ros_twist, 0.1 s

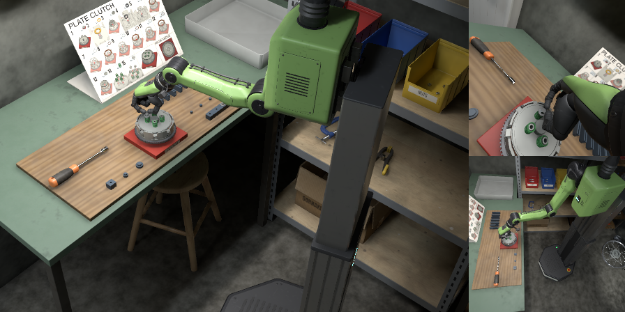R 586 -176 968, 0 0 -100, 100 -6 0, 0, tips 14 37 106, 22 54 109, 7 44 73, -10 41 65. Base. Camera -224 1238 2317, 24 -68 -69, -93 -37 4

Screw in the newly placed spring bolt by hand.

twist: {linear: {x: 0.000, y: 0.000, z: 0.000}, angular: {x: 0.00, y: 0.00, z: 0.00}}
gripper: {position: 0.000}
thumb: {thumb_x: 0.000, thumb_y: 0.000, thumb_z: 0.000}
index: {index_x: -0.013, index_y: 0.008, index_z: 0.003}
middle: {middle_x: 0.000, middle_y: 0.000, middle_z: 0.000}
ring: {ring_x: 0.000, ring_y: 0.000, ring_z: 0.000}
cmd_vel: {linear: {x: 0.000, y: 0.000}, angular: {z: 0.00}}
